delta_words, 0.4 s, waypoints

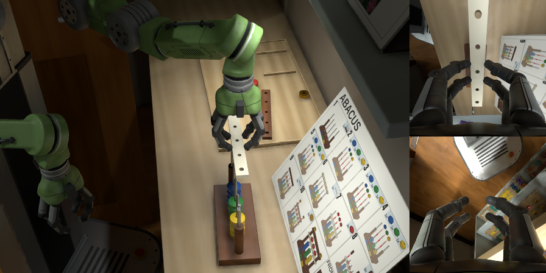R -338 940 799, 0 100 0, 69 0 72, 30, tips 18 -23 146, 18 23 147, -18 23 147, -18 -23 147. L 42 790 880, -1 100 1, 100 1 4, 22, tips 18 18 146, 18 -20 146, -18 -20 146, -18 19 146. Base. Camera 982, -2 66 75, 100 4 0

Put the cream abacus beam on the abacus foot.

R right 0 tipaway 0 open 1t500499500i500501500m500501500r500499500 L left 7 down 5 near 81 cw 1 tipright 1 close 15t500496499i500505498m500505499r500496499
